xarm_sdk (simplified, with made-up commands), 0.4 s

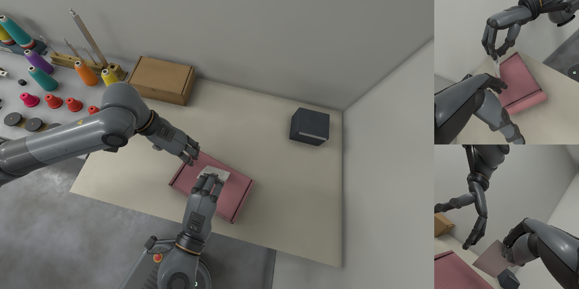R 504 30 182, 80 9 -59, 58 15 80, 0, tips 17 46 121, 24 57 124, 6 58 124, -13 50 119. L 531 169 140, 4 9 -100, -20 98 8, 96, tips 17 13 121, 29 -106 123, 6 -107 125, -18 -107 121. Base. Camera 410 -21 695, 35 16 -92, 51 -86 5
right.set_servo_cartesian([503.7, 29.6, 182.2, 126.3, 4.0, 99.4])
right.set_gripper_position(0)
right.move_thumb(16.9, 45.8, 121.4)
right.move_index(24.4, 56.6, 123.8)
right.move_middle(5.6, 57.9, 123.7)
right.move_ring(-12.9, 50.5, 119.3)
left.set_servo_cartesian([531.0, 168.6, 139.8, 175.3, 3.2, -168.5])
left.set_gripper_position(850)
left.move_thumb(17.0, 13.3, 121.5)
left.move_index(29.0, -105.7, 123.2)
left.move_middle(5.6, -106.7, 124.9)
left.move_ring(-17.9, -106.6, 121.5)
base.move(0.0, 0.0, 0.0)

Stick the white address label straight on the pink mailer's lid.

right.set_servo_cartesian([517.0, 33.9, 169.5, 126.0, 0.2, 90.2])
right.move_thumb(19.9, 62.9, 113.4)
right.move_index(23.4, 44.7, 118.8)
right.move_middle(5.6, 50.1, 120.0)
right.move_ring(-13.1, 50.3, 119.2)
left.set_servo_cartesian([531.0, 168.6, 139.8, 175.2, 3.2, -168.4])
left.move_thumb(16.9, 13.6, 121.7)
left.move_index(29.1, -105.7, 123.2)
left.move_middle(5.6, -106.3, 125.1)
left.move_ring(-17.8, -106.6, 121.5)
